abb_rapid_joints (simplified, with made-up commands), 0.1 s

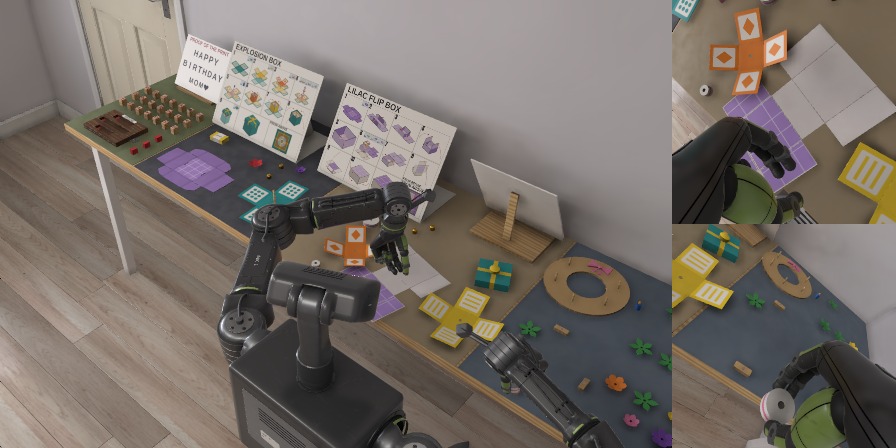R joints 112 64 -96 137 70 -82 76, 399 -207 145, 1 0 -100, 100 -1 1, 27, tips 15 26 124, 23 68 125, 6 68 125, -10 43 56, -22 42 51. L joints 96 38 -83 83 88 -103 118, 531 191 130, -13 -50 -86, -25 -82 52, 22, tips 15 -29 124, 23 -66 125, 6 -66 125, -10 -40 65, -21 -39 59. Torso joints 289. Base. Camera -543 -565 1340, 57 52 -63, 67 -74 -1
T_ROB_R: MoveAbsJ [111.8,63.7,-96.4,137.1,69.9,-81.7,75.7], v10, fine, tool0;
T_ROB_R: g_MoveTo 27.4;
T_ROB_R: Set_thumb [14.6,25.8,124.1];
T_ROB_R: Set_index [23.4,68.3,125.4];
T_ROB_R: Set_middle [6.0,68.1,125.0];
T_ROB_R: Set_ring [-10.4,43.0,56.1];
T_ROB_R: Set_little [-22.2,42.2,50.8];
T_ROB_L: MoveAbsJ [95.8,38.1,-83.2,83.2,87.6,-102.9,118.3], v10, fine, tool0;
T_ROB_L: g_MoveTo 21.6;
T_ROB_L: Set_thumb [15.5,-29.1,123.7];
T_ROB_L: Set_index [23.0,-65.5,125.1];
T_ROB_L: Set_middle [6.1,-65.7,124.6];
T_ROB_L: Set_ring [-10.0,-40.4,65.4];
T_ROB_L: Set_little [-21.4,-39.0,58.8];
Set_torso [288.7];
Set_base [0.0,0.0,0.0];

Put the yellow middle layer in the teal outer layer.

T_ROB_R: MoveAbsJ [111.9,63.5,-96.3,137.0,70.2,-81.9,75.7], v10, fine, tool0;
T_ROB_R: g_MoveTo 12.4;
T_ROB_R: Set_thumb [15.6,34.8,122.1];
T_ROB_R: Set_index [23.4,63.3,124.4];
T_ROB_R: Set_middle [6.0,64.1,124.0];
T_ROB_R: Set_ring [-10.5,43.3,56.0];
T_ROB_R: Set_little [-21.8,42.2,50.7];
T_ROB_L: MoveAbsJ [92.3,33.6,-81.8,77.7,88.3,-99.4,131.1], v300, fine, tool0;
T_ROB_L: g_MoveTo 26.1;
T_ROB_L: Set_thumb [15.0,-26.0,124.4];
T_ROB_L: Set_index [23.3,-67.2,125.7];
T_ROB_L: Set_middle [6.0,-67.3,125.4];
T_ROB_L: Set_ring [-10.1,-40.5,66.5];
T_ROB_L: Set_little [-21.3,-39.0,59.7];
